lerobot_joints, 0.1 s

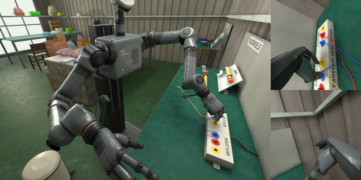R joints -14 45 31 103 -102 35 -154, 556 -455 243, 69 50 -52, 70 -64 32, 96, tips 17 -13 122, 29 106 123, 6 107 125, -18 107 121. L joints 96 42 -119 97 32 -45 70, 672 67 81, 32 40 -86, -81 58 -3, 14, tips 17 -25 123, 25 -67 124, 6 -44 75, -13 -40 67. Torso joints 632. Base. Camera 651 -610 559, -53 67 -51, 79 62 0
{"right_j1.pos": -14.1, "right_j2.pos": 45.2, "right_j3.pos": 30.9, "right_j4.pos": 102.9, "right_j5.pos": -101.7, "right_j6.pos": 34.9, "right_j7.pos": -154.5, "right_grip.pos": 100, "right_thumb_x.pos": 16.8, "right_thumb_y.pos": -12.7, "right_thumb_z.pos": 121.9, "right_index_x.pos": 29.1, "right_index_y.pos": 106.0, "right_index_z.pos": 123.5, "right_middle_x.pos": 5.6, "right_middle_y.pos": 107.0, "right_middle_z.pos": 124.6, "right_ring_x.pos": -18.0, "right_ring_y.pos": 106.8, "right_ring_z.pos": 121.1, "left_j1.pos": 96.1, "left_j2.pos": 42.0, "left_j3.pos": -119.3, "left_j4.pos": 96.6, "left_j5.pos": 31.9, "left_j6.pos": -45.1, "left_j7.pos": 70.1, "left_grip.pos": 14, "left_thumb_x.pos": 16.6, "left_thumb_y.pos": -25.2, "left_thumb_z.pos": 123.5, "left_index_x.pos": 25.4, "left_index_y.pos": -67.0, "left_index_z.pos": 124.2, "left_middle_x.pos": 5.6, "left_middle_y.pos": -43.9, "left_middle_z.pos": 74.9, "left_ring_x.pos": -13.1, "left_ring_y.pos": -40.0, "left_ring_z.pos": 66.6, "t1.pos": 631.5, "forward.pos": 0.0, "left.pos": 0.0, "turn_left.pos": 0.0}

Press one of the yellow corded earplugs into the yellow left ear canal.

{"right_j1.pos": -13.8, "right_j2.pos": 45.3, "right_j3.pos": 30.6, "right_j4.pos": 102.7, "right_j5.pos": -102.0, "right_j6.pos": 34.9, "right_j7.pos": -154.2, "right_grip.pos": 100, "right_thumb_x.pos": 16.8, "right_thumb_y.pos": -12.7, "right_thumb_z.pos": 121.9, "right_index_x.pos": 29.1, "right_index_y.pos": 105.9, "right_index_z.pos": 123.5, "right_middle_x.pos": 5.6, "right_middle_y.pos": 107.0, "right_middle_z.pos": 124.6, "right_ring_x.pos": -18.0, "right_ring_y.pos": 106.8, "right_ring_z.pos": 121.1, "left_j1.pos": 94.5, "left_j2.pos": 41.1, "left_j3.pos": -119.4, "left_j4.pos": 94.9, "left_j5.pos": 31.0, "left_j6.pos": -44.5, "left_j7.pos": 70.4, "left_grip.pos": 15, "left_thumb_x.pos": 16.5, "left_thumb_y.pos": -25.3, "left_thumb_z.pos": 123.5, "left_index_x.pos": 24.7, "left_index_y.pos": -67.8, "left_index_z.pos": 124.4, "left_middle_x.pos": 5.6, "left_middle_y.pos": -43.9, "left_middle_z.pos": 74.4, "left_ring_x.pos": -13.1, "left_ring_y.pos": -40.0, "left_ring_z.pos": 66.7, "t1.pos": 631.3, "forward.pos": 0.0, "left.pos": 0.0, "turn_left.pos": 0.0}
